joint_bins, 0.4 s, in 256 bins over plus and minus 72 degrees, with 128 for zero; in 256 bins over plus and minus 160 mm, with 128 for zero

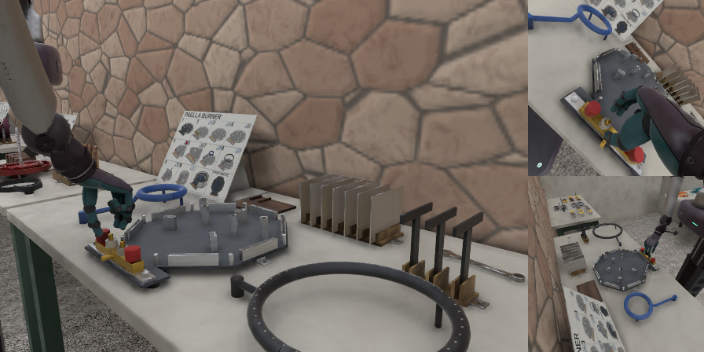R joints 92 82 13 122 -80 -19 -44, 210 -135 906, 0 0 -100, 84 54 0, 36, tips 15 21 125, 24 72 125, 7 73 125, -10 41 65, -22 39 59. Torso joints 961. Base. Camera 157 -1024 1189, 41 89 -22, 91 -42 -2

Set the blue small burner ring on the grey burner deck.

129 126 129 130 128 129 129 95 128 128 128 128 128 128 128 128 128 128 128 128 128 128 128 128 128 128 128
